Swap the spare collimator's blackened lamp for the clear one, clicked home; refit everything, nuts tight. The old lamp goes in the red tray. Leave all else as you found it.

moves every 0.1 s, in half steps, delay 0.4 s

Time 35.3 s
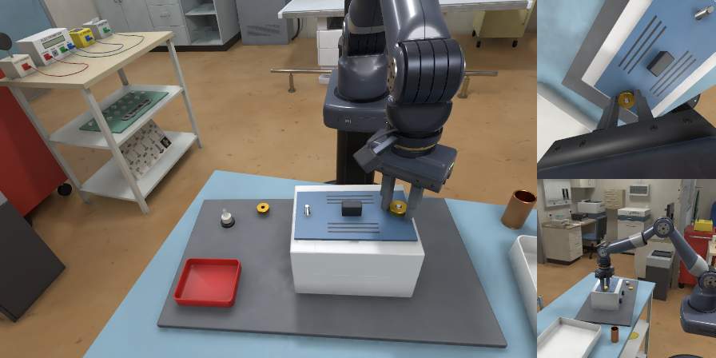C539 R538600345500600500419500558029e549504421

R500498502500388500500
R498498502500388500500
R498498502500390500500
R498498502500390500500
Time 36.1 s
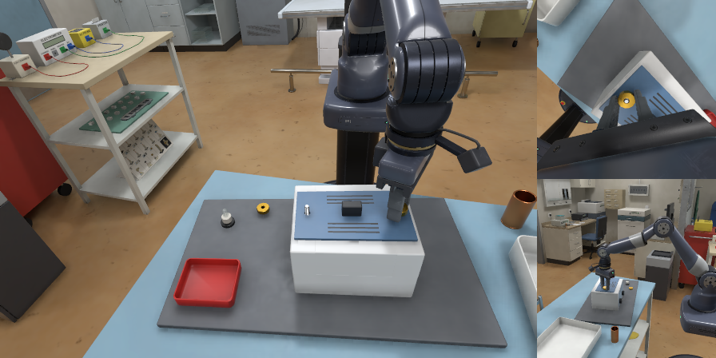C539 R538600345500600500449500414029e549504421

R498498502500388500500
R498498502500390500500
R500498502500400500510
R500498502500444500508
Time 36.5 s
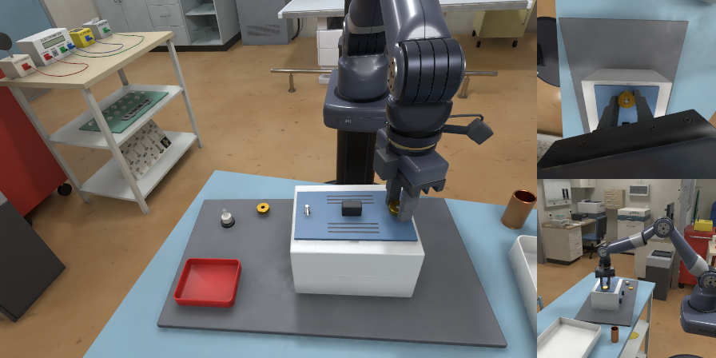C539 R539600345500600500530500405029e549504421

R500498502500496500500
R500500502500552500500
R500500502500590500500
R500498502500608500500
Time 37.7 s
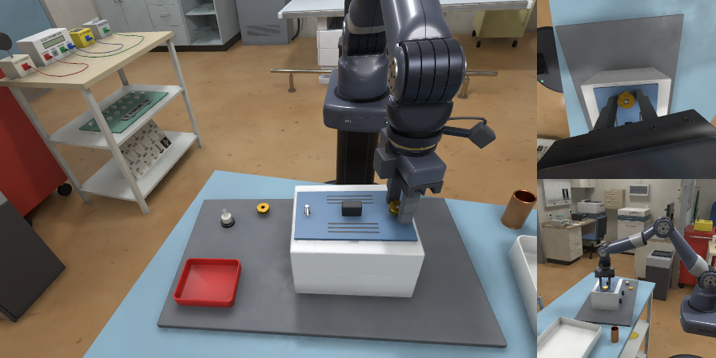C539 R539600345500600500489500401037e549504421

R500498502500608500500
R498500502500608500500
R500498502500610500500
R500498502500608500500
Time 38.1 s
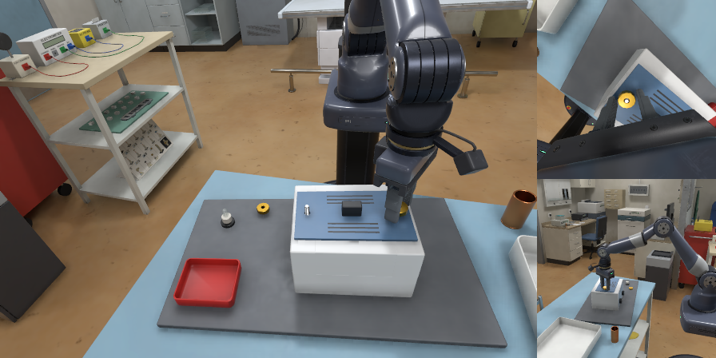C539 R539600345500600500426500433037e549504422

R500498502500610500500
R498498502500610500500
R498498502498610500500
R500498502498610500500
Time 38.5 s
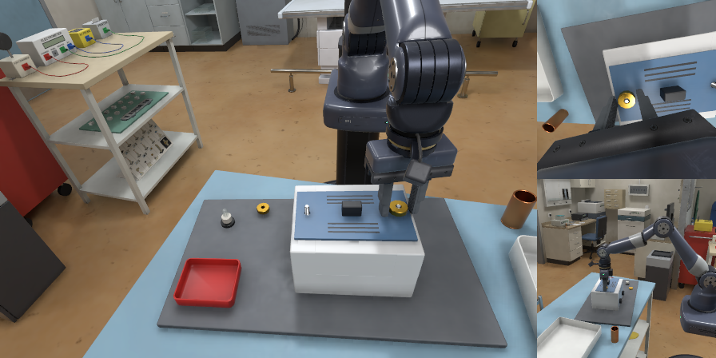C539 R539600345500600500400500508037e549504421

R500498502500608500500
R500500502500608500500
R500500502500608500500
R500498504500610500500
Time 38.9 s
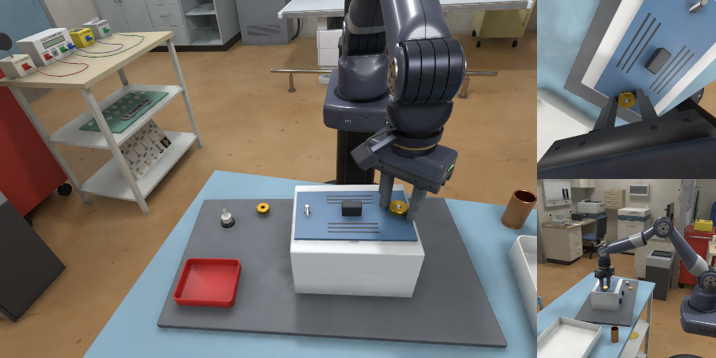C539 R538600345500600500438500579037e549504421

R498498502500608500500
R498498502500608500500
R500498502498610500500
R500498502498610500500
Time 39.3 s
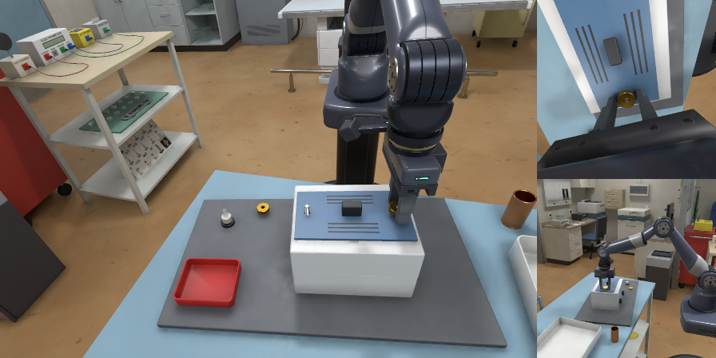C539 R539600345500600500516500599037e549505421

R500498502500600500500
R498498502500562500500
R500498502500522500500
hold
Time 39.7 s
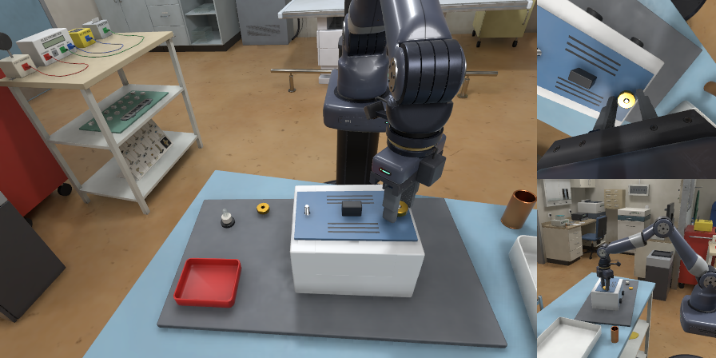C539 R539600345500600500583500555037e549504421

hold
R498498504500492500486
R498498504500478500500
R500498502500444500500
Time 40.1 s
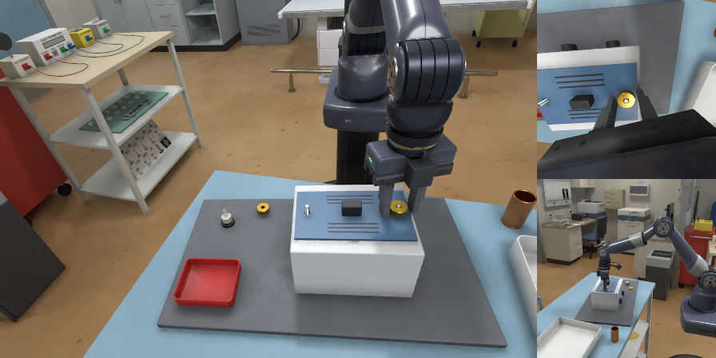C539 R539600345500600500599500510037e549504421

R500498502500410500500
R500498502500394500500
R500498502500390500500
R500498502500390500500
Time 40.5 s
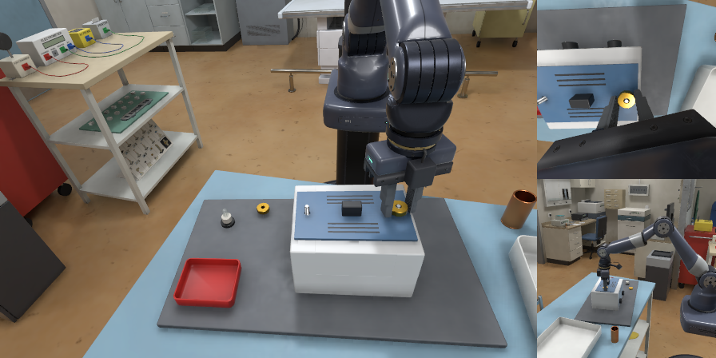C539 R538600345500600500598500517029e549504421

R500498502500388500500
R500498502500388500500
R500498502500390500500
R500498502500390500500
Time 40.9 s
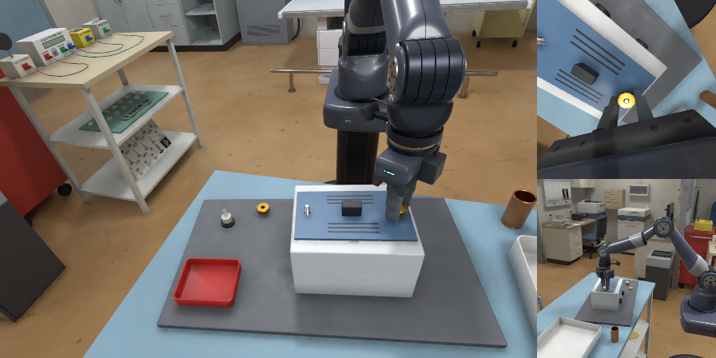C539 R538600345499600500562501579029e549504421

R500498502500390500500
R500498502500392500500
R500498502500392500500
R500498502500390500500
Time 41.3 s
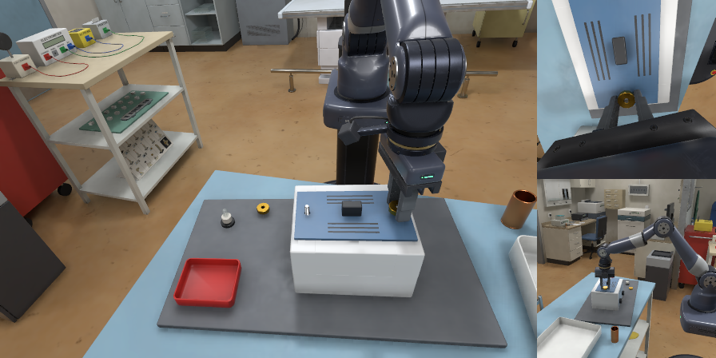C539 R538600345499600499483500599029e549504422

R500498502502390500500
R500498502502390500500
R500498502500390500500
R500498502500392500500
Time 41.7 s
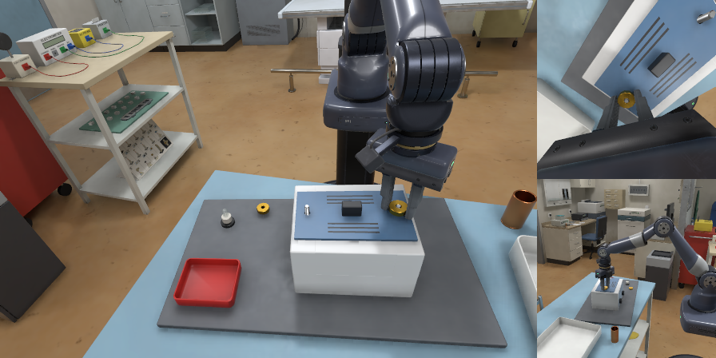C539 R538599345500600499416500555029e549504422

R500498502500390500500
R500498502500390500500
R500498502500390500500
R500498502500390500500
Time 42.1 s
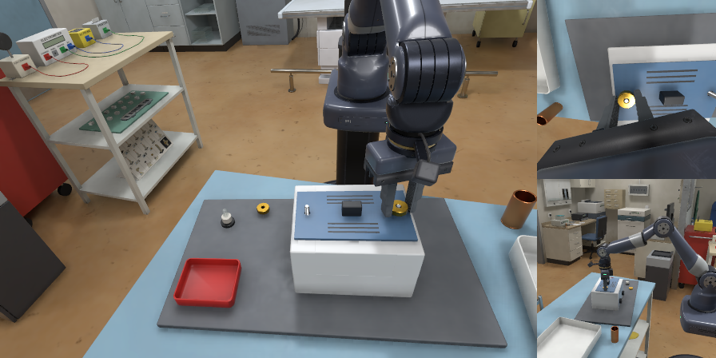C539 R538599345500600500403500476029e549504421

R500498502500392500500
R500498502500390500500
R500498502500390500500
R500498502500392500500
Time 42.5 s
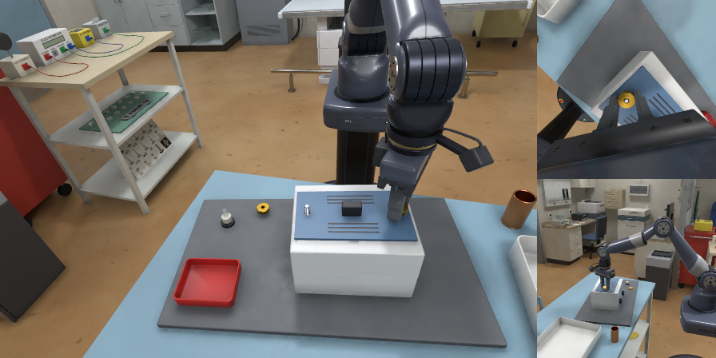C539 R538599345499600500452500412029e549504421

R500498502500392500500
R500498502500390500500
R500498502500400500510
R500498502500442500508
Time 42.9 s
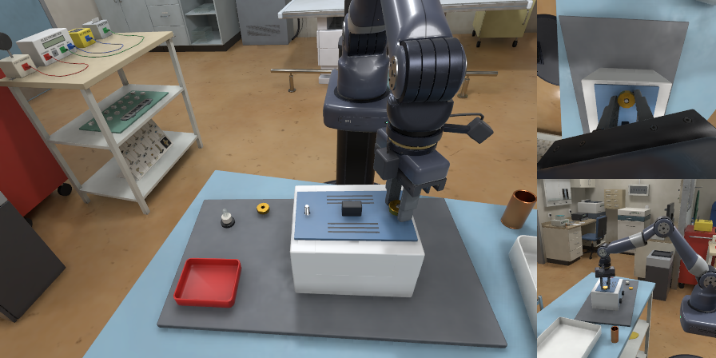C539 R538599345499600499541500409029e549504422

R500498502500498500500
R500498502500552500500
R500498502500590500500
R498498502500606500500
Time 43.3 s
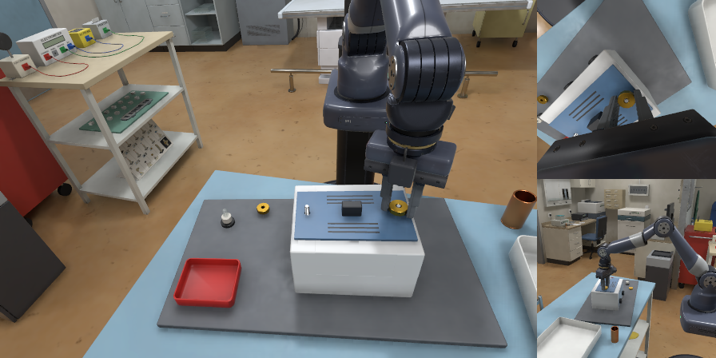C539 R539599345500600499592500461037e549504422

R498498502500610500500
R500498504500610500500
R500500504500610500500
R500498502500608500500
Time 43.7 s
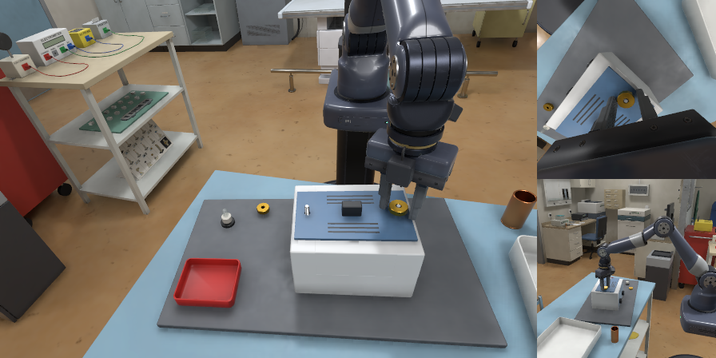C539 R539599345500600499573500432037e549504422

R498498502500608500500
R500498502500610500500
R500500502500610500500
R500498502498610500500
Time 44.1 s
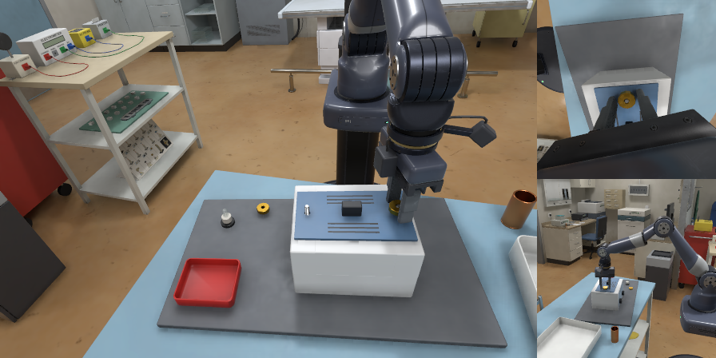C539 R539599345499600500499500400037e549504422

R498498502498608500500
R498498502500610500500
R500498502500610500500
R500498502500610500500
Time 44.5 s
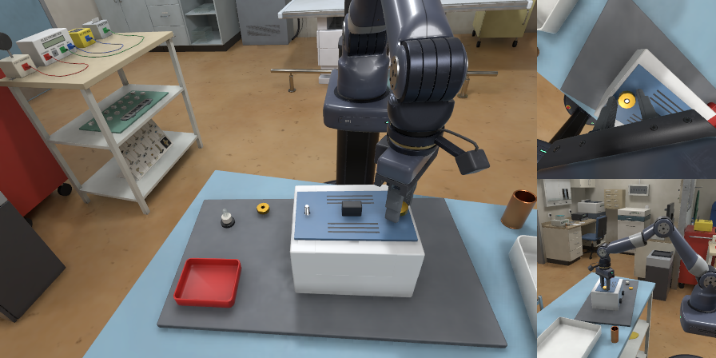C539 R539599345499600500426500433037e549504421

R500498502498608500500
R498498502498610500500
R500498504500610498500
R500498502500608498500
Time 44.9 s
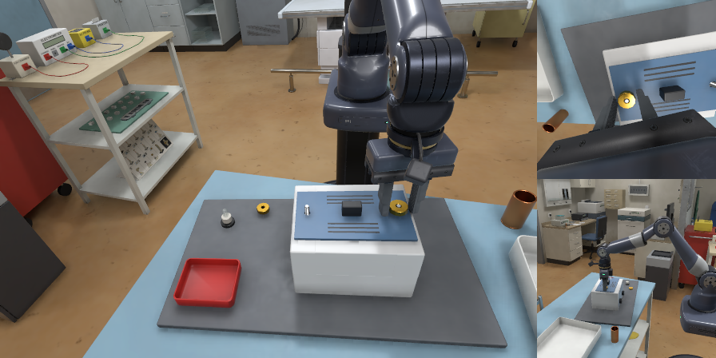C539 R539599345499600500400499508037e549504421

R498498502500608500500
R498498502500610500500
R500500502500610500500
R500500502500608500500
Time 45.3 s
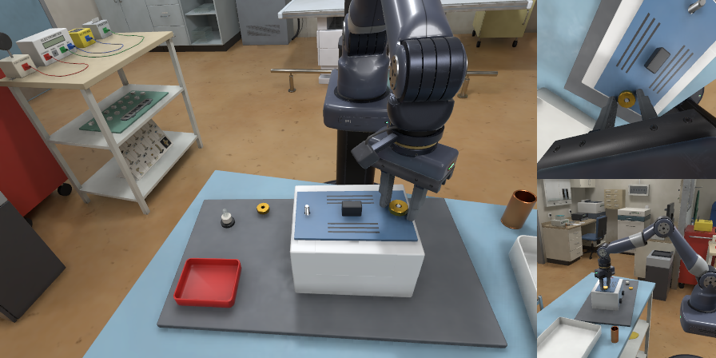C539 R539599345500600500438500579037e549504422

R500498502500610500500
R500498502498610500500
R500498502498608502500
R500498504500608500500
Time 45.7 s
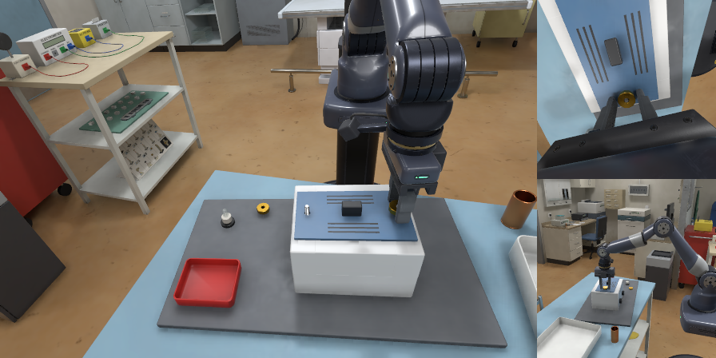C539 R538599345500600500515500599037e549504421

R500498502500604500500
R498498502500562500500
R500498502500522500500
hold
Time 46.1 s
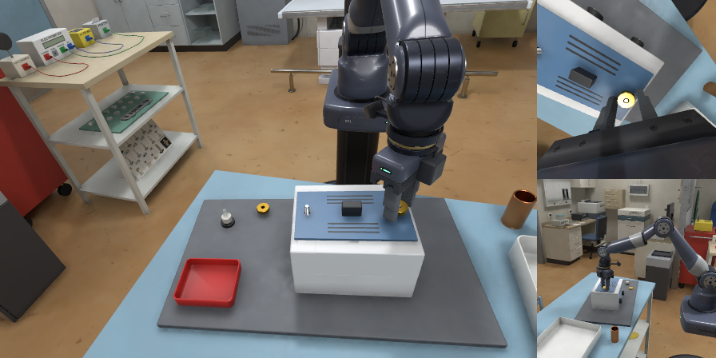C539 R539599345500600499583501556037e549504422

hold
R498498502500490500486
R498498502500476500500
R498498502500444500500
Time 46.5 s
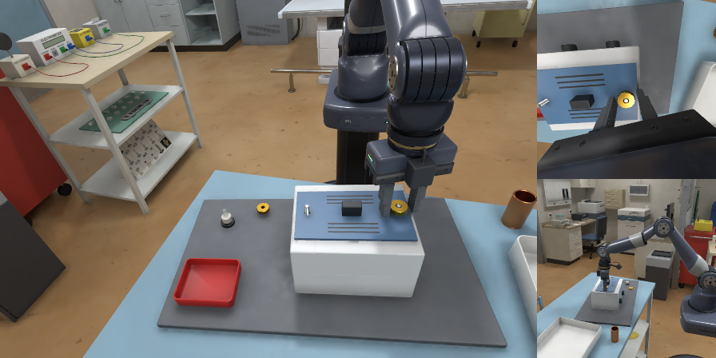C539 R539599345500600500600500510037e549504422

R500498502500410500500
R500498502500394500500
R500498502500392500500
R500498502500392500500
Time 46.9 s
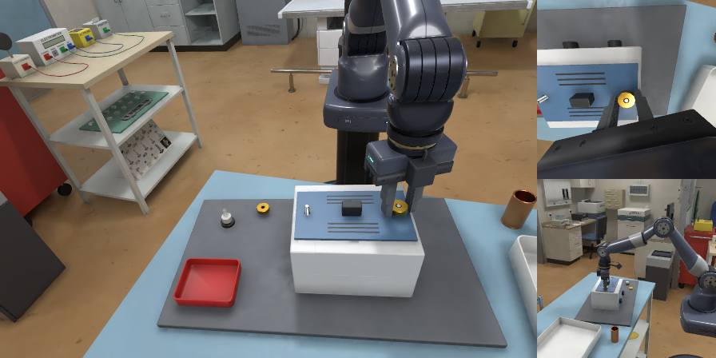C539 R538599345500600500598500518029e549504421

R500498502500390500500
R500498502500390500500
R500498502500390500500
R500498502500390500500
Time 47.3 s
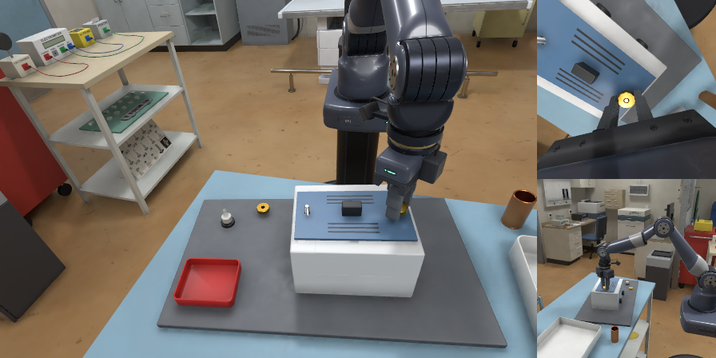C539 R539599345499600500561501579029e549504422

R500498502500392500500
R500498502500390500500
R500498502500390500500
R500498502500392500500
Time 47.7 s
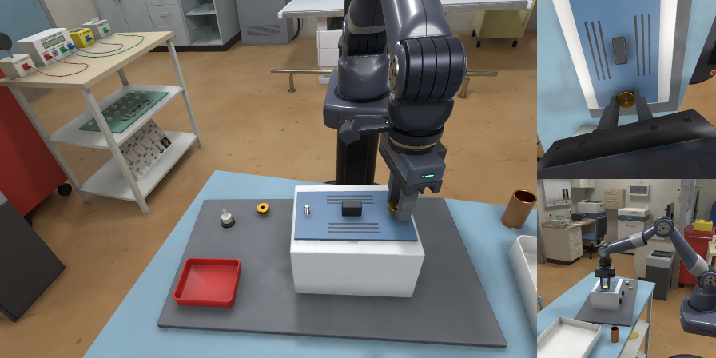C539 R539599345499600499483500599029e549504422

R500498502500390500500
R500498502500392500500
R500498502500392500500
R500498502500390500500
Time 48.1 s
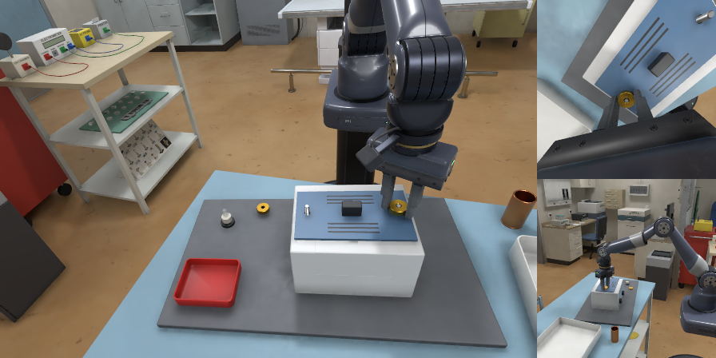C539 R538599345500600499417500555029e549504422

R500498502500390500500
R500498502500392500500
R500498502500392500500
R500498502500390502500
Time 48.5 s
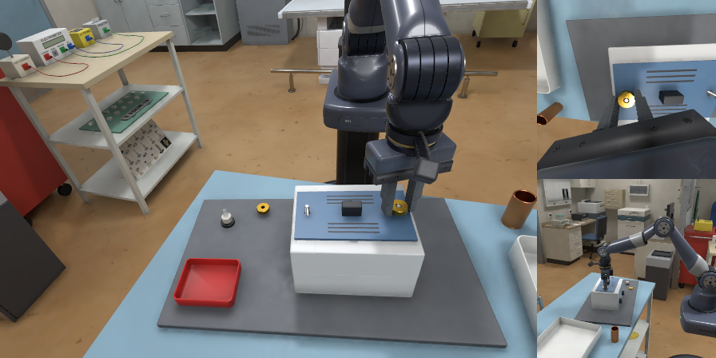C539 R538599345500600499406500466029e549504422

R500498502500392502500
R502498502500392500500
R502498502500390500500
R502498502500392500500
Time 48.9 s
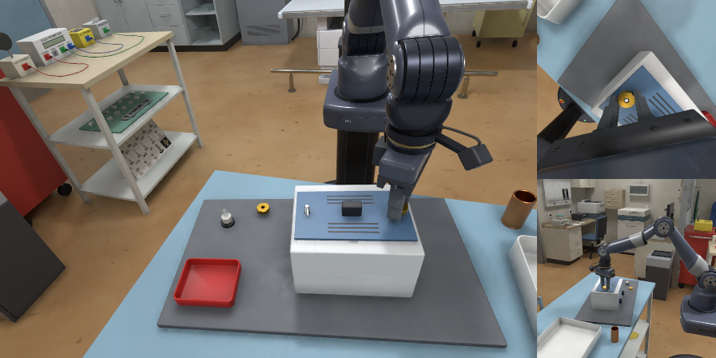C539 R538599345500600500452500412029e549504422

R500498502500392500500
R500498502500390500500
R500498502500398500510
R500498502500444500509
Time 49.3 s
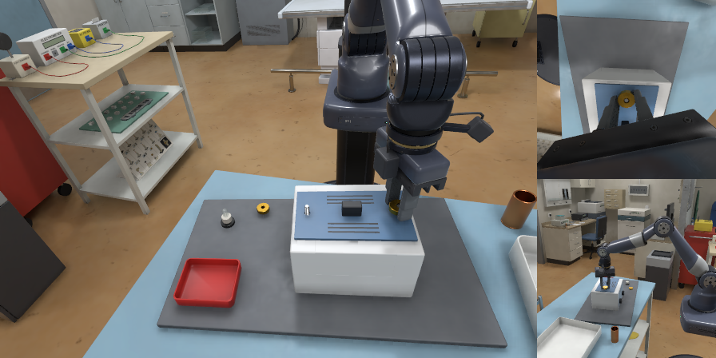C539 R538599345499600500532500405029e549504422

R500498502500498500500
R500498502500552500500
R500498504500592500500
R500498504500608500500
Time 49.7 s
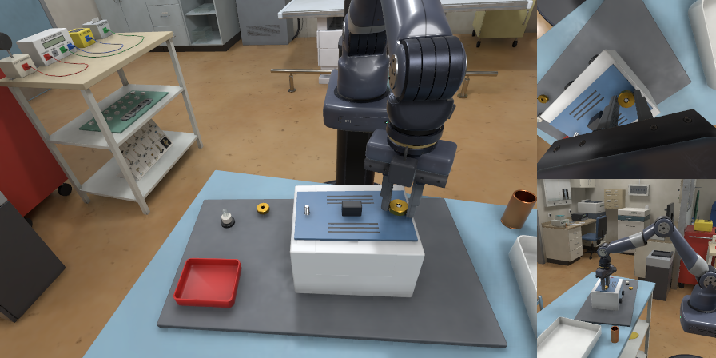C539 R538599345499600499590500456032e549504422

R498498502500610500500
R498498502500610500500
R500500502500608500500
R500498502498608500500
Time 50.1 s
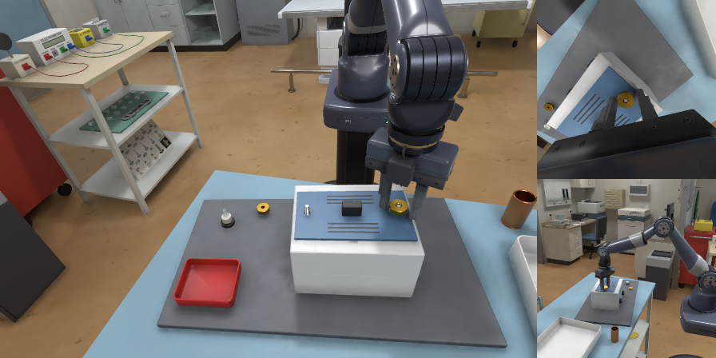C539 R539599345499600500566500424038e549504422

R500498502498608500500
R498498502500610500500
R498498502500610500500
R500498502500610500500
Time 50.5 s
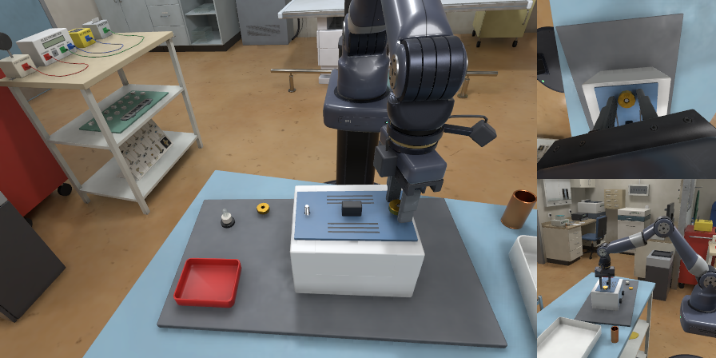C539 R539599345500600500499500400038e549504422

R500498502500608500500
R500500502500608500500
R500500502498608500500
R500498502498610500500
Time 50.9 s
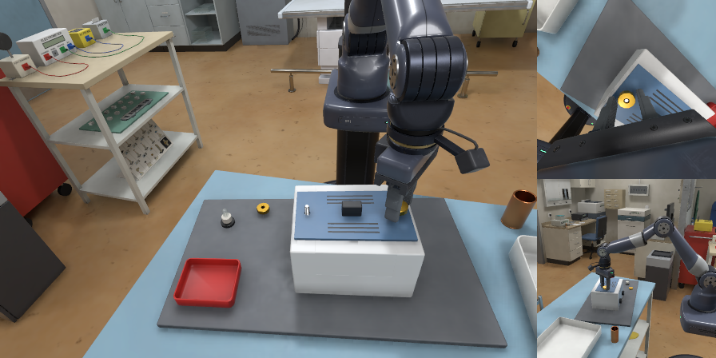C539 R538599345499600500426499432038e549504422

R498496504500608500500
R498498502500610498500
R500500502498608500500
R500498502500608500500
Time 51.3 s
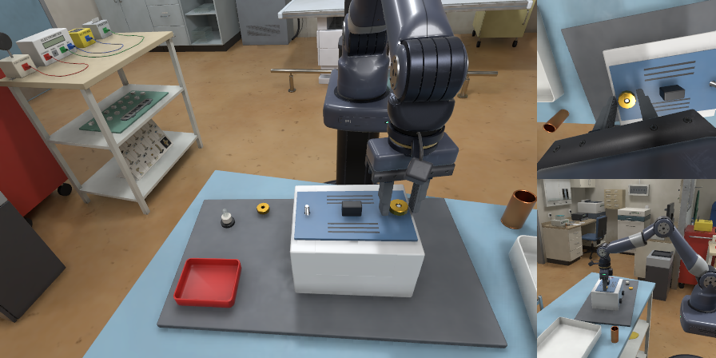C539 R539599345499600500400499508038e549504422

R500498502500610500500
R498498502500610500500
R500498502498610500500
R500498502498608500500
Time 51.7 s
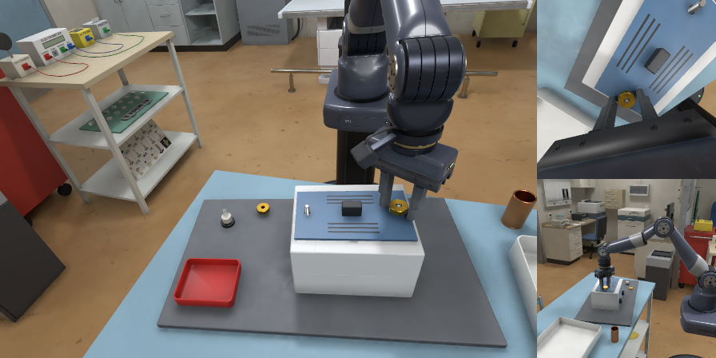C539 R539599345499600500438500578038e549504422

R500498504500610500500
R500498502500608500500
R498498502500608500500
R498498502500610500500
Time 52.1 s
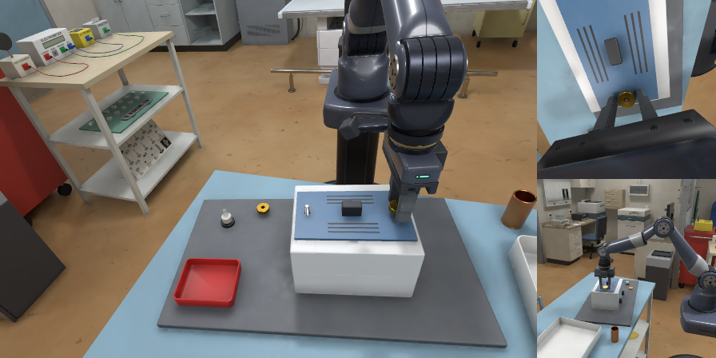C539 R539599345500600500515500599038e549504422

R500498502498602500486
R500500502498556500500
R500498502500502500500
R500498504500446500500
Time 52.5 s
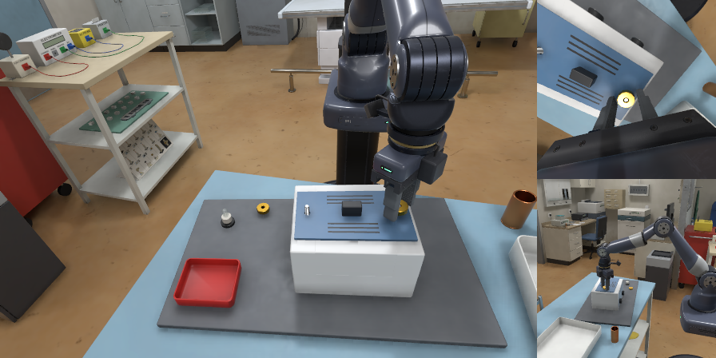C539 R539599345500600500583500556038e549504422

R500498504500408500500
R500498502500392500494
R500498502500390500500
R500496502500388500500
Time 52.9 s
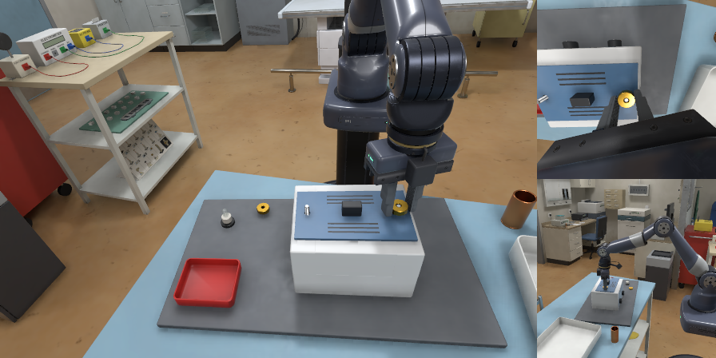C539 R538599345500600500598500517029e549504422

R500496502500386500500
R500496502500390500500
R500496502500390500500
R500496502500388500500
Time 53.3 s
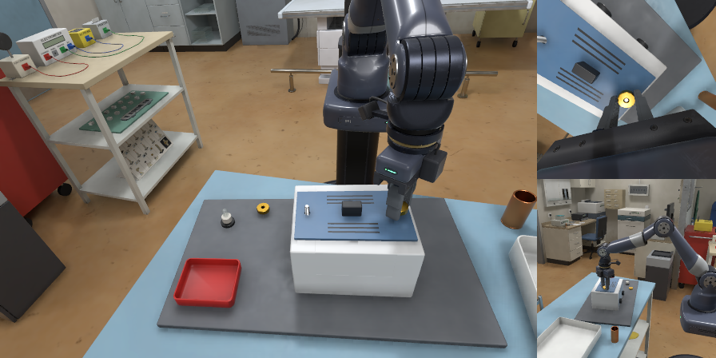C539 R539599345500600499560501580029e549504422

R500496502500388500500
R500494502500390500500
R500494502500390500500
R500494502500388502500
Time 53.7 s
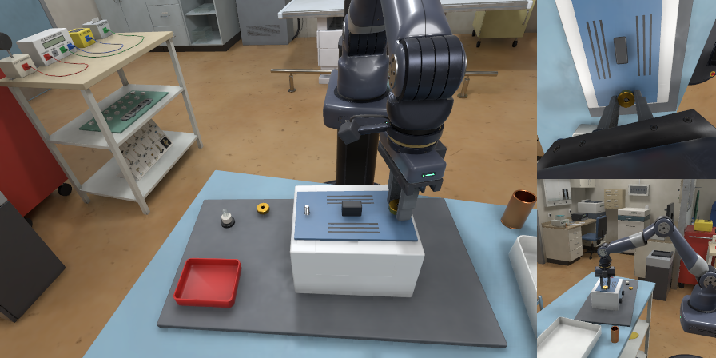C539 R539599345500600499481501598029e549504422

R500494502500388502500
R500494502500388500500
R500496502500388500500
R500498502500390500500
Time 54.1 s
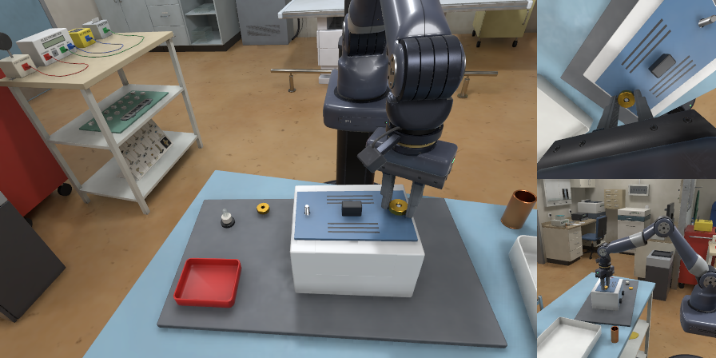C539 R539599345500600500414500551029e549504422

R500498502500396500500
R500498502500436500500
R500498502500476500500
hold
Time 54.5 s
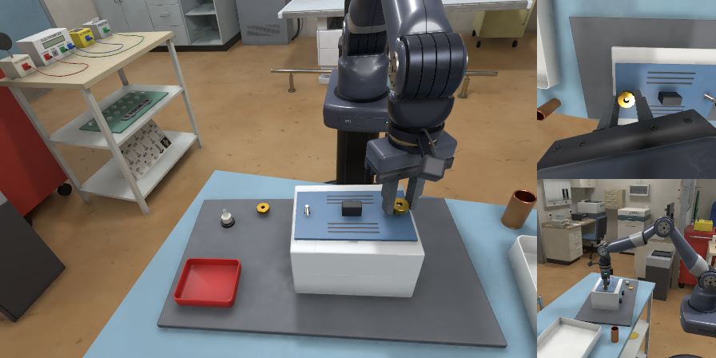C539 R539598345500600499408499460029e549504422

hold
R500480502
R504462506500506500500
R522462524500518500500
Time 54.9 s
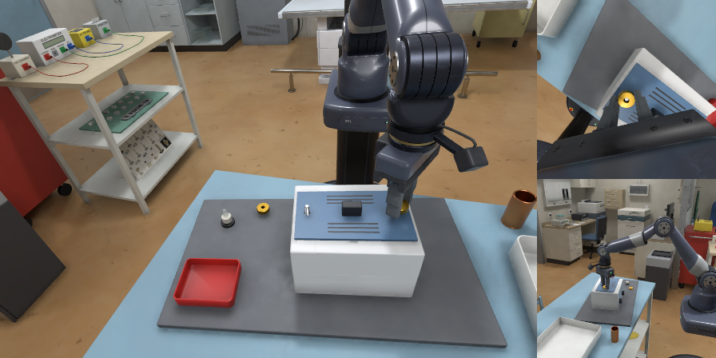C539 R539598345499600500431499428029e549504422

R541472543500528500500
R553484557500534500500
R561494563500538500500
R563504565500540500500
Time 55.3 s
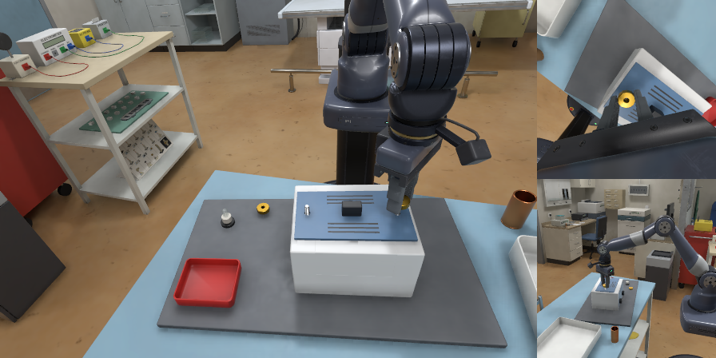C539 R539594346499600500429499429029e549502423

R563510565500540498500
R559522561500540498500
R553538553500538500500
R545558545500538500500
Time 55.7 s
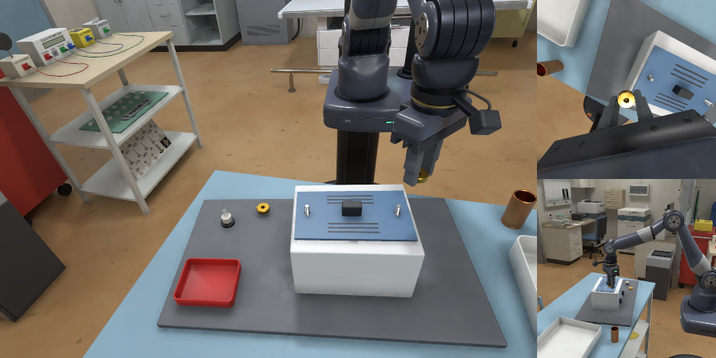C539 R552591358499600499412499452029e556493435

R533572533500540498500
R516582520500540498500
R508586510500540500500
R502586504500538500500
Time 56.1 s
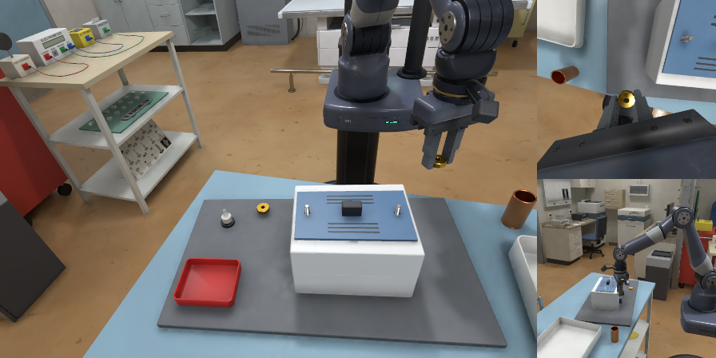C539 R563596369499600499403499476029e560490440

R498580502500534500500
R498566502500526500500
R498544502498516500500
R498530502
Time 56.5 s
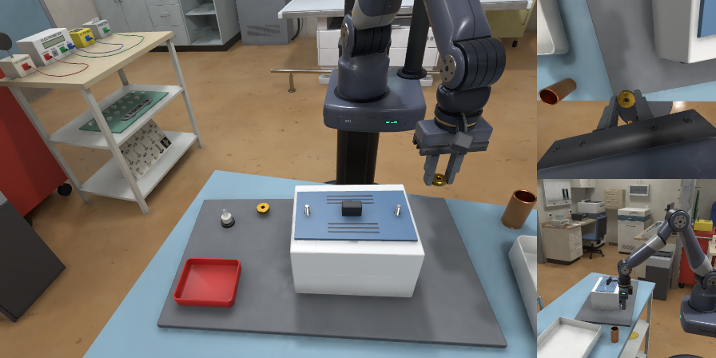C539 R568614374499600500400499506029e562495433

R498520500500502500511
hold
R500500502
hold
